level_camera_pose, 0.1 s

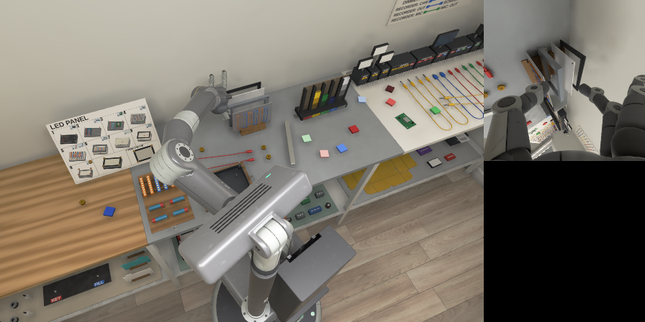R -77 1097 1025, 22 75 63, -24 -58 78, 56, tips 0 -41 176, 30 123 159, 0 39 178, -30 123 159. Base. Camera 1334, 0 84 54, 100 0 0
R481774506522575563476442578056t500500500i500500500m500500500r500500500 B500500500

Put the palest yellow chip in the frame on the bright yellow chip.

R471779504523581553490448585056i500503497r500502498
